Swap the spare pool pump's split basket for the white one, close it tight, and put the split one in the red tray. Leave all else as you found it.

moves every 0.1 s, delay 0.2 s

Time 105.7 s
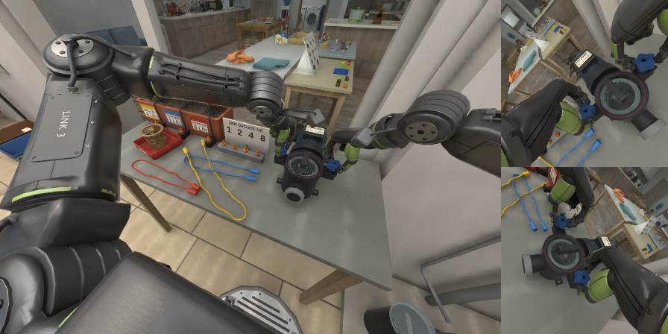C546 R562585337500600500486500599028t514525624i523568625m506568625r490541558l479540553e616541259 L524583352499600500431499427026t517474624i524433625m506432625r491460558l479461552e429527333 E524546

R498497501501541500500 L499498501500540499500
R498497501501541500500r499501499l500501500 L499498501500541499500e503533509
R499497502500542500500 L499498502500542499500t498474491r500499499l500499499e512541512
R499497502500545499500e466488528 L499498502500546499500
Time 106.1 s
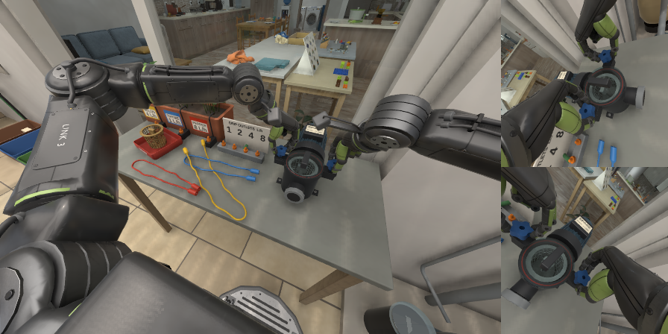C546 R562585337499600500546501589028t514525624i523568625m506568625r490542557l478541551e608537268 L524583352499600500402499480026t517474624i523433625m506432625r490459557l478459551e427538335 E524546

R498498501500549499500e458475526 L499499501500549499500
R499499500500552499500e451466522 L499499501500552499500
R499499500499553499500t506525492i499489497m500488496e448468518 L500498501500554499500t497477492i499511496m500512495r500499500
R499498500499540499500t502511498i499495499m500495499e461482513 L500498500500540499500t498489497i500505498m500506498
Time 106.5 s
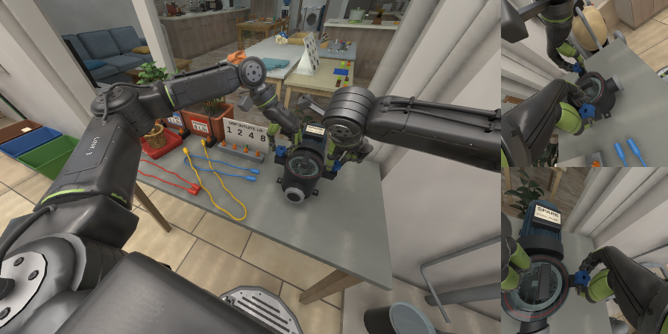C546 R562585338499600500592501539028t513525624i523567625m506568625r490542556l478541551e592527279 L524584353500600500412500548026t517474624i523433625m506432625r490458556l478458551e439548339 E524546

R499498500500519499500t500499500i500501500m500501500 L500498500500518500500t500501500i500499500m499500500r500501500e521503502
Rt500497500i500502500m500502500 Lt500503500i499498500m500498500r500501500
R499499499500498500500t501495500i500504500m500503500 L500499499500499500500t500505500i499496500m500497500
R500499499500482500500t501494500i500506500m500504499r500498502l500499502 L500499499500482500500t499507500i500494500m500495499r500501502l500500502
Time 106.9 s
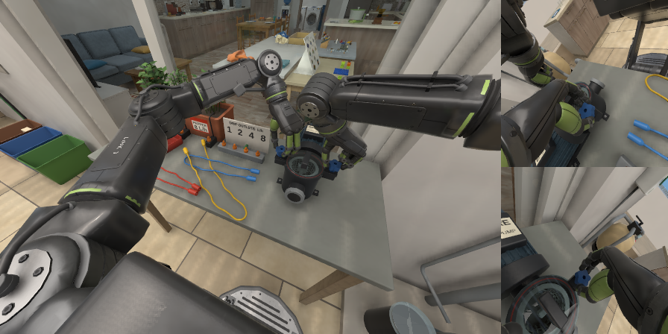C546 R562584338500600500600500493032t513524624i524570625m506571626r490542556l478541551e582523282 L524584353500600500443500582030t517476624i524431625m506429626r490458556l478458551e449549340 E524546

R500499499500461500500t501496500m500504499r500499504l500499503 L500499499500461500500t499505500r500501506l500501503
R500498498500450500500i500502500l501497504 L500498499500450500500t499502500i500498500m500498499r500501505l501502506
R500498497500448500500m500501500r500499506l501499505e536497473 L500498498500448500500t499500500m501500500l500501503e460489491
R501498498500451500500 L501498498500450500500r500500502l501502503e469479490
